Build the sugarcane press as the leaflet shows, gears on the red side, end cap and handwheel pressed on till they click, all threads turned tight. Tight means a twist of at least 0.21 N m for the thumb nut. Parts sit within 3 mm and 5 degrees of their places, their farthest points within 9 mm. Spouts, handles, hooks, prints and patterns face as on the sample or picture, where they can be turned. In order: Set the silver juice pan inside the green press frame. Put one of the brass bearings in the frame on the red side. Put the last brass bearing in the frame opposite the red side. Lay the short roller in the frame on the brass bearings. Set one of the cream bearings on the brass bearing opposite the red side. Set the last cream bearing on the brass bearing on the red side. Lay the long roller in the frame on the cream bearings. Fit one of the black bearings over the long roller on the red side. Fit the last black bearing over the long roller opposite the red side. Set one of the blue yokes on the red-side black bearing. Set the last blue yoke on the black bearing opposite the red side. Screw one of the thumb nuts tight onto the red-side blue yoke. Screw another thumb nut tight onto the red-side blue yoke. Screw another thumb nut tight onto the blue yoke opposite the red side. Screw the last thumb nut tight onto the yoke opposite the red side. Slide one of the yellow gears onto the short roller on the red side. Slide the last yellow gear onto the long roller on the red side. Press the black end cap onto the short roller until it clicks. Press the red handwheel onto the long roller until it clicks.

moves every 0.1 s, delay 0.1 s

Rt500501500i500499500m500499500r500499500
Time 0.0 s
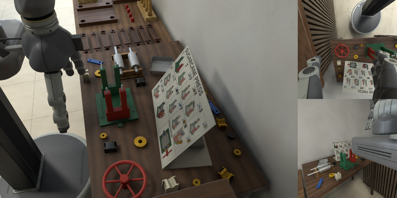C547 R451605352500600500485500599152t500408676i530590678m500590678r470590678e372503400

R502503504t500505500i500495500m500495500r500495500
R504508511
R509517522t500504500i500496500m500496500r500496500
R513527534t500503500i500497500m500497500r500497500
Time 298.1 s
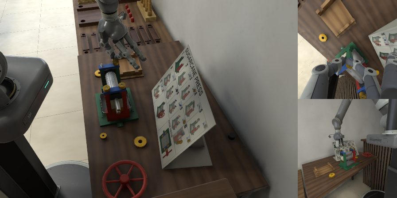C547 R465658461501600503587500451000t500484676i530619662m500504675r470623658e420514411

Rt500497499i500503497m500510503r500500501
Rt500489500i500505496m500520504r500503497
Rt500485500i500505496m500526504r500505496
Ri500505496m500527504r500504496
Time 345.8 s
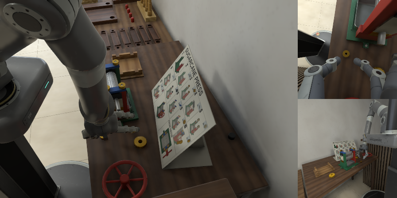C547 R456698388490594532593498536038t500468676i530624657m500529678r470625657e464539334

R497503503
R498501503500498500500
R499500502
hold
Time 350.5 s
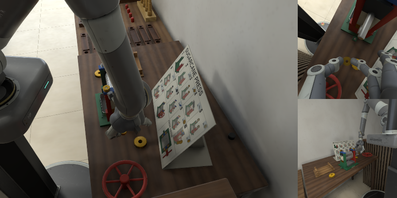C547 R479684384480594528576497565019t500477675i530596676m500519678r470601674e460527359

R524475539500475500500t500528487
R515481547500475501500
R509485550500475501500r500499500
R504488551500475500500r500497501e499504534
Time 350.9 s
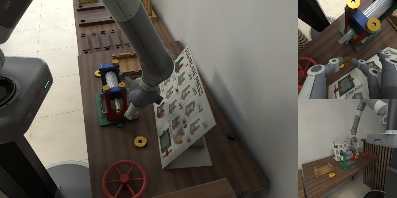C547 R488674401471594518546498589019t500477675i530595676m500519678r470601674e458525373

R501489551500475500500
R498491553500476500500r500496502
R497492553500477500500
R495492552500477500500r500496501
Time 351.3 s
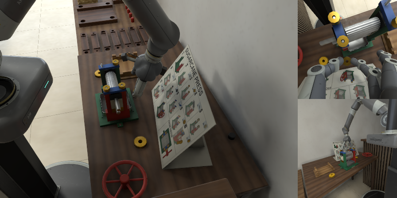C547 R489669424466594505510498600019t500477675i530595676m500519678r470597675e458527387

R492492553500478500500
R490492554500482500500
R488491555501486500500
R485491553501492500500
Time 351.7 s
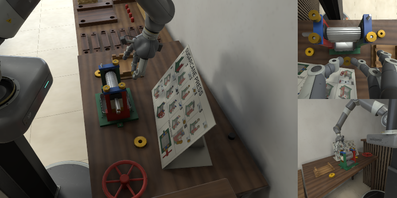C547 R485666447466594494479498598019t500477675i530595676m500519678r470594676e457532400

R482490552
R476487548
R469483541e481496518
R462479519
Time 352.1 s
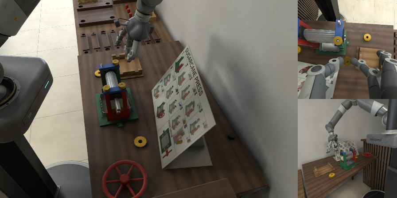C547 R476661469466594493475498597019t500477675i530595676m500519678r470594676e454535411

R457476494
R460479472
R465485460
R473495460
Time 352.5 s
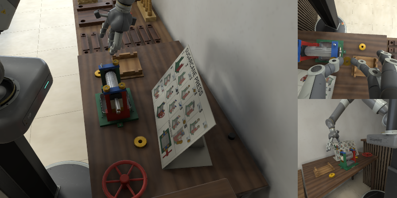C547 R461653467467594494475498597019t500477675i530595676m500519678r470594676e442524408

R481503466
R489508478
R495509489
R498508496t500527488i500499500m500459477
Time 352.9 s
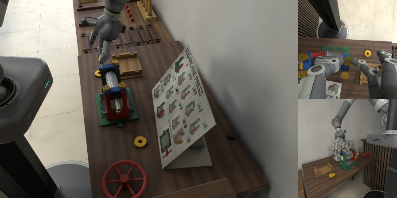C547 R451653453467594494475497597019t500477675i530595676m500519678r470594676e437516400

R500504498t500522491i500497501m500467483r500498501
R500501499t500516494i500495502m500474488r500495503
Rt500512496i500497501m500479492r500496502
Ri500499500r500499500
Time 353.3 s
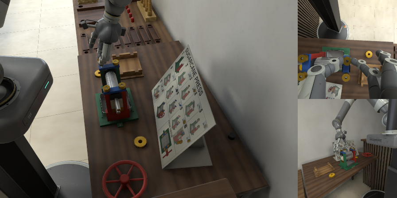C547 R451655452466594494475498597019t500477675i530591678m500519678r470592677e438517400

Ri500502499r500502499
hold
R500504499
R501509499501500500500i500502499m500479491r500502499
R501508499
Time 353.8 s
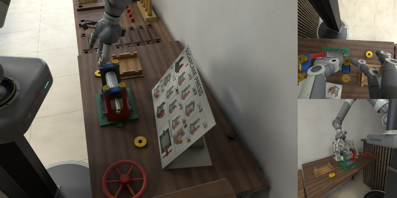C547 R451656452466594494475498597020t500476676i530592677m500519678r470593677e438517401

R500504500501500501500
R499503500
R500503500
Rt500514495m500477490
